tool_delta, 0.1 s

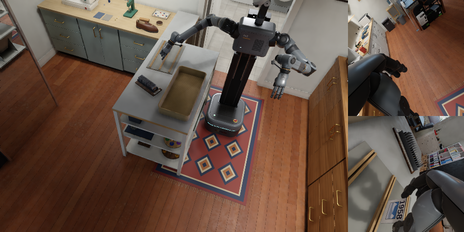R -18 1502 1848, -41 90 12, -42 -8 -90, 30, tips 17 13 124, 26 76 125, 6 43 72, -13 40 64. L 765 1202 1168, 0 100 0, 29 0 96, 96, tips 17 13 122, 29 -106 123, 6 -107 125, -18 -107 121. Base. Camera 1583, 4 79 61, 100 -6 0

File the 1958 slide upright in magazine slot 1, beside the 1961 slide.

R480514478500500500485t501504499i500497500m500500499r500500499 L500500500500500500500 B500500500
